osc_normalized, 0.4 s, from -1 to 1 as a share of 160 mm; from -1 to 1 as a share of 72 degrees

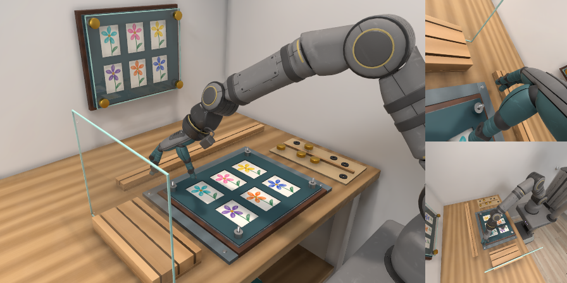R 575 160 69, 0 0 -100, 83 56 -1, 81, tips 13 -9 104, 19 89 104, 5 84 105. Base. Camera 7 580 511, 64 -62 -45, -68 -73 2

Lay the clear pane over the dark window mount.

[0.019, -0.068, 0.103, -0.003, 0.007, 0.063, -0.64, 0.000, 0.083, 0.004, 0.007, -0.068, 0.009, 0.001, -0.056, 0.005, 0.000, 0.000, 0.000]
